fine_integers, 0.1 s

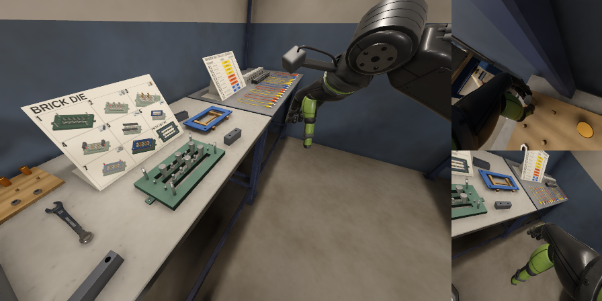R 457 -181 231, 0 0 -100, 100 0 0, 96, tips 15 -12 123, 21 106 124, 4 106 125, -13 107 122, -28 104 102. L 304 801 43, 0 0 -100, 46 -89 0, 17, tips 16 -30 124, 24 -64 125, 6 -61 126, -10 -40 64, -21 -39 57. Base. Camera 107 2 440, 78 0 -62, 0 -100 0
45696,-18144,23067,-22216,-22183,37,9600,1493,-1202,12307,2112,10563,12425,394,10632,12533,-1255,10667,12163,-2815,10435,10223,30438,80066,4330,-30528,-7368,9,1720,1564,-3039,12398,2367,-6383,12525,602,-6135,12551,-959,-4026,6376,-2099,-3918,5734,0,0,0

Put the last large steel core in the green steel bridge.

45703,-18122,23070,-22216,-22183,17,9600,1492,-1200,12307,2113,10562,12425,393,10631,12533,-1256,10666,12164,-2815,10434,10224,30427,80087,4969,-30548,-7303,19,220,1698,-4950,11758,2263,-5462,12228,592,-5170,12144,-960,-4028,6084,-2006,-3916,5506,2,-5,-2
